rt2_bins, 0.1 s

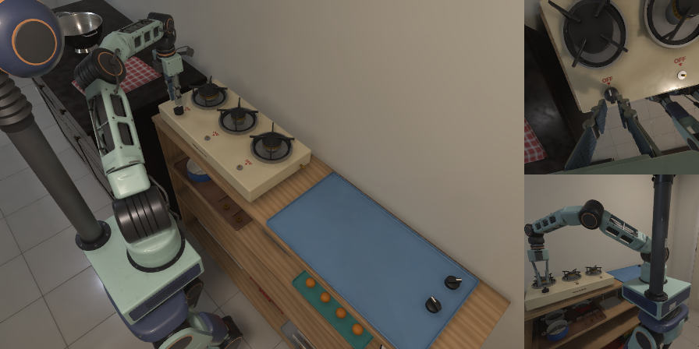R 405 505 158, -1 0 -100, -1 -100 0, 24. Base. Camera -72 -527 980, 43 49 -76, 75 -66 1

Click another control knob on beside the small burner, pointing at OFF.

0 128 128 128 128 128 128 211 128 126 128
